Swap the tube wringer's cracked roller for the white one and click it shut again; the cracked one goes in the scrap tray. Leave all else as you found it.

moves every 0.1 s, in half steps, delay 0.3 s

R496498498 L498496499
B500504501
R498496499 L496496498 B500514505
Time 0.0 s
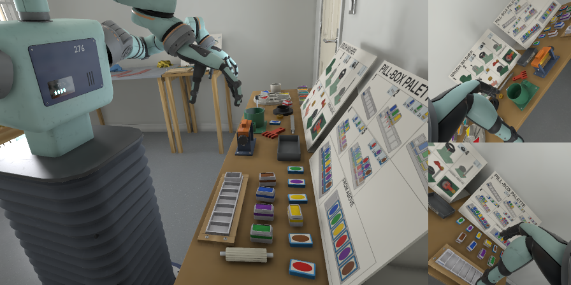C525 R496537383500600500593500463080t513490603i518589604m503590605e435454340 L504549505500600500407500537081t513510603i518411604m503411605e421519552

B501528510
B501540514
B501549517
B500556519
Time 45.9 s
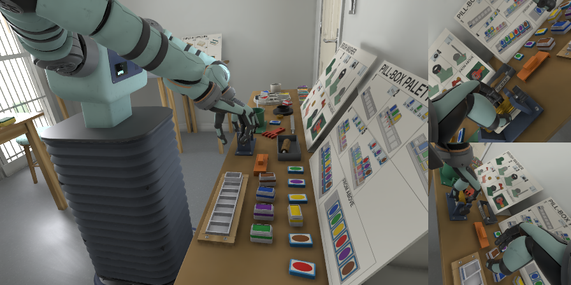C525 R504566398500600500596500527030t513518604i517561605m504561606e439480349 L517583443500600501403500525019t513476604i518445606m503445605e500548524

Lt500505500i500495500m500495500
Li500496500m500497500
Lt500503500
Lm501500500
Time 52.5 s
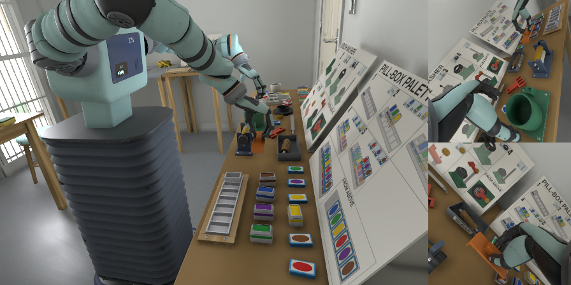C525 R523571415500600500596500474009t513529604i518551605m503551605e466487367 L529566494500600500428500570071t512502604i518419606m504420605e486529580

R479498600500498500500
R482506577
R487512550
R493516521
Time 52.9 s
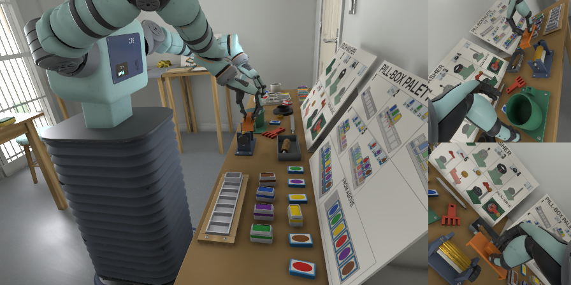C525 R519565437500600500597500475009t513529604i518551605m503551605e472482381 L529566495500600500428500570071t512502604i518419606m504420605e486529580

R495518504
R496512498
hold
hold
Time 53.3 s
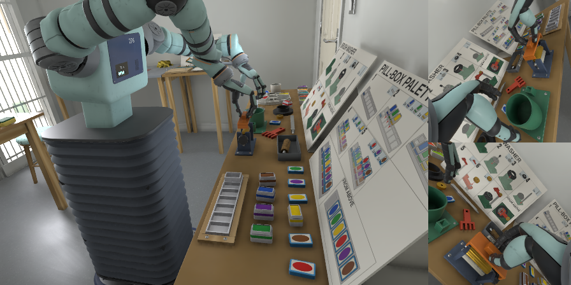C525 R517569446500600500597500475009t513529604i518551605m503551605e478485391 L529566495500600500428500570071t512502604i518419606m504420605e486529580

hold
hold
R496498495504500497500
R495500493505500496500
R496500491505500496500
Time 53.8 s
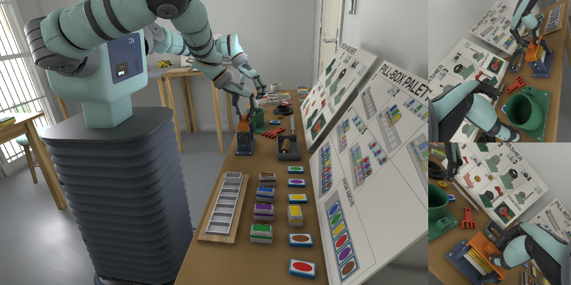C525 R517570446500600500597500475009t513529604i518551605m503551605e478485391 L529566495500600500428500570071t512502604i518419606m504420605e486529580

R497500494505500496500
R497504496
R496506498
R497504501
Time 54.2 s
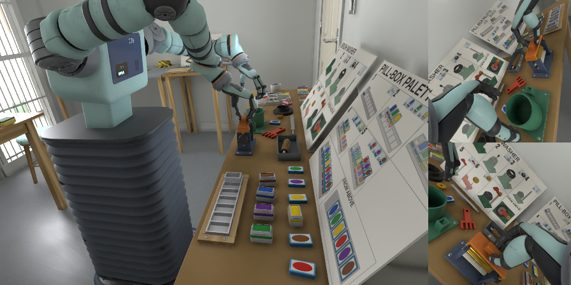C525 R517570445502600503597498475009t513529604i518551605m503551605e477486389 L529566495500600500428500570071t512502604i518419606m504420605e486529580

R498500504
R500502504497500501500
R499506502493500501500
R498508499493500501500
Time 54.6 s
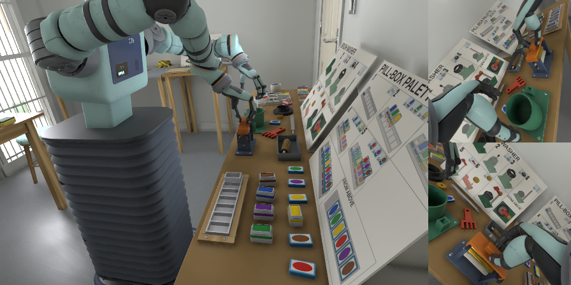C525 R517572446503600504597498475009t513529604i518551605m503551605e478487389 L529567495500600500428500570071t512502604i518419606m504420605e486529580

R498508499495500502500
hold
R496500498
hold
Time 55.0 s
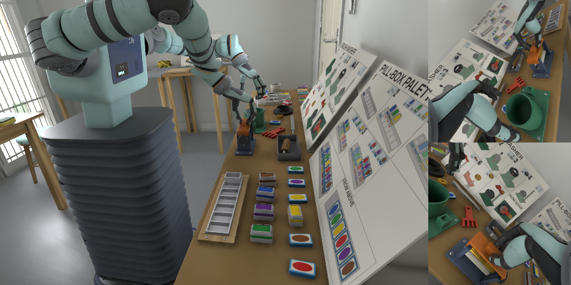C525 R517574446502600499597498475009t513529604i518551605m503551605e479488392 L529567495500600500428500570071t512502604i518419606m504420605e486529580

Ri499493498m500495498
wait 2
R498504499
R498510499
R496514498
R496520498
R499524497m501497499
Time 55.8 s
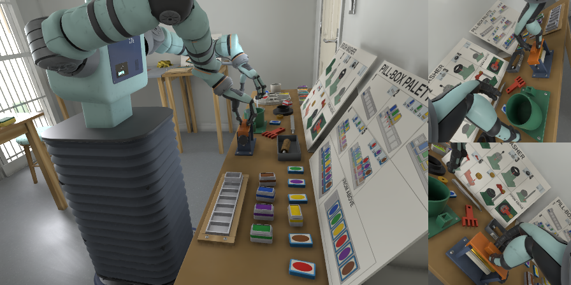C525 R517575446502600498597498475009t513529604i518550605m503551605e479488393 L529566495500600500428500570071t512502604i518419606m504420605e486529580

R499526497
hold
hold
R499518497
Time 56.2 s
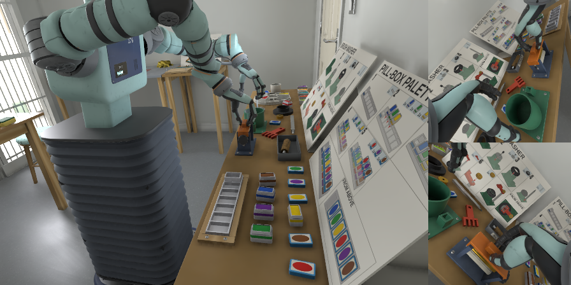C525 R517575446502600499597498475009t512529604i518551605m503551605e479489393 L529566495500600500428500570071t512502604i518419606m504420605e486529580

R499508497
R497502496
R497496496
R496494498
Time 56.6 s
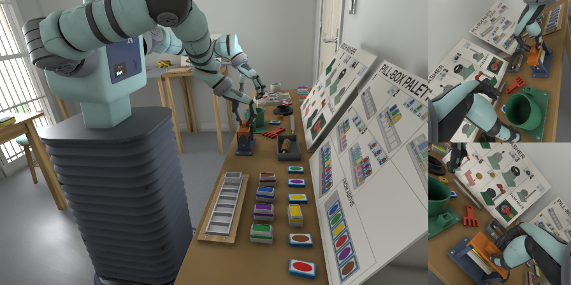C525 R517575446502600499597498475009t513529604i518551605m504552605e479489393 L529566495500600500428500570071t512502604i518419606m504420605e486530580

hold
hold
hold
hold
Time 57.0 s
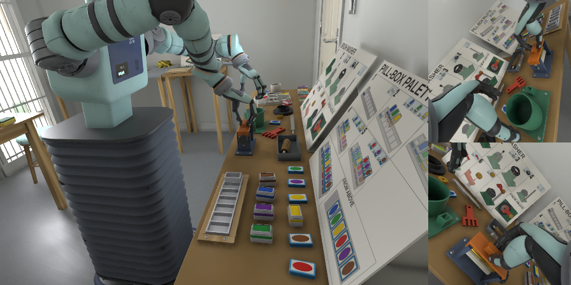C525 R517575446501600499597498475010t513528604i518550605m504551605e479488393 L530567495500600500428500570071t512502604i518419606m504420605e486529580

R498498499
R498500499t500508498i500495499m500497499
Rt500503499i500498499m500499499
Rt500499500i500501500m500501500
Rt500499500i500501500m500502500
Rt500498500i500502500m500502500
Rt500498500i500503500m500503500
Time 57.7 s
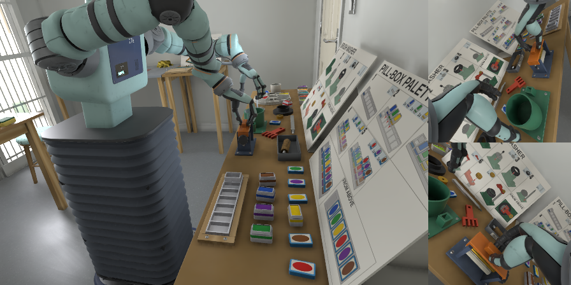C525 R517575446502600498597498475011t513528605i518551605m504552605e479488393 L529566495500600500428500570071t512502604i518419606m504420605e486529580

Rt500494500i500505500m500504500
Rt500494500i500503500
hold
Rt500499500
R496494498t500498500i500503500m500502500
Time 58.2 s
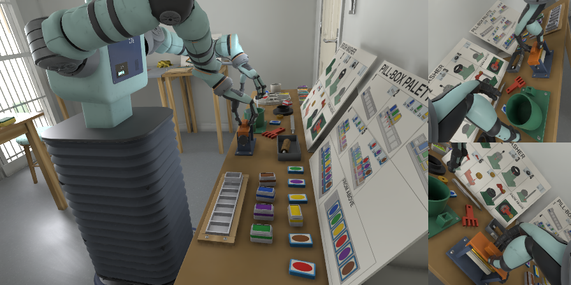C525 R517575446502600498597498475021t513523605i518556605m504556605e479488393 L529566495500600500428500570071t512502604i518419606m504420605e486529580

R496478498t500493500i500508500m500508500
R496458498t500488500i500513500m500513500
R488438489t500484500i500516500m500516500
R475428478501500503500t500482500i500517500m500517500
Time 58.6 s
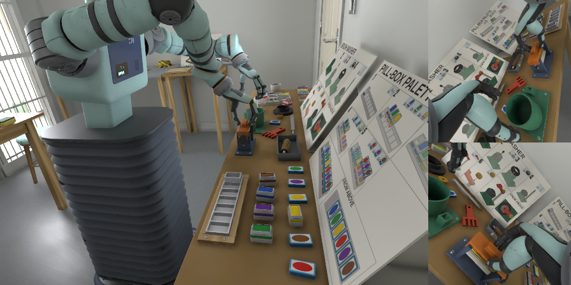C525 R517574446502600498597498475024t513521605i518558605m504558605e479488393 L529566495500600500428500570071t512502604i518419606m504420605e486529580

R454442460
R433460442
R424474435
R425482436501500503500
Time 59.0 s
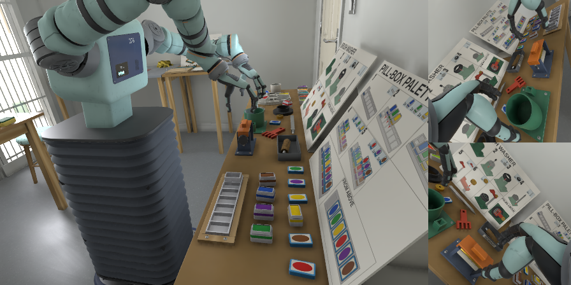C525 R513561443501600499597499476062t512502605i518577606m504577606e475479389 L529566495500600500428500570071t512502604i518419606m504420605e486529580

R439488448
R458492464
R476496481
hold
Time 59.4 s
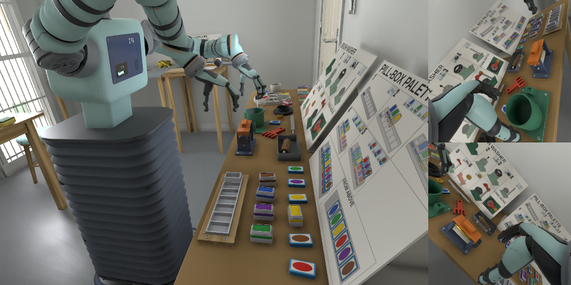C525 R498556429501600500597499476070t512498605i518580605m504581605e465471375 L529566494500600500428500570071t512502604i518419606m504420605e486529580

hold
hold
hold
hold
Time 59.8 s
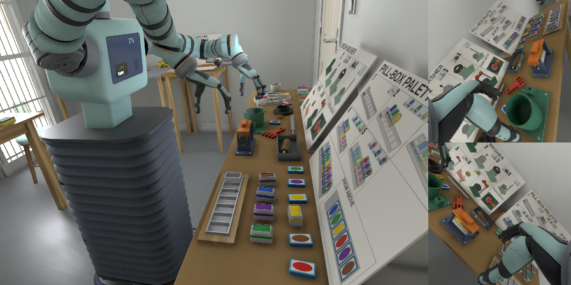C525 R494556426500600500597500476070t512498605i518580605m504581605e461470370 L529566495500600500428500570071t512502604i518419606m504420605e486529580

hold
hold
hold
hold
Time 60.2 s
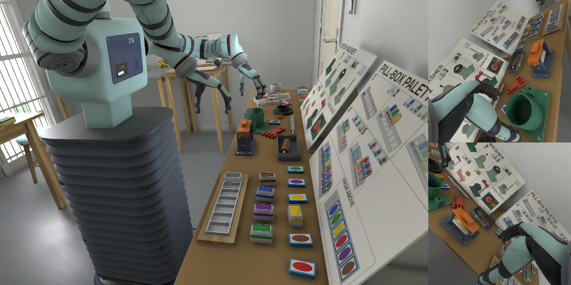C525 R494556426500600500597500475070t512498605i518580605m504581605e461470371 L529566494500600500428500570071t512502604i518419606m504420605e486529580

hold
hold
hold
hold
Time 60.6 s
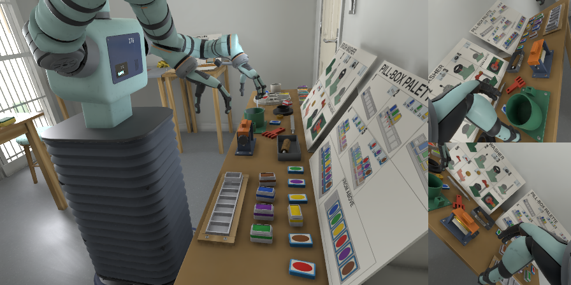C525 R494556426500600500597500475070t512498605i518580605m504581605e461470371 L529566495500600500428500570071t512502604i518419606m504420605e486529580

done
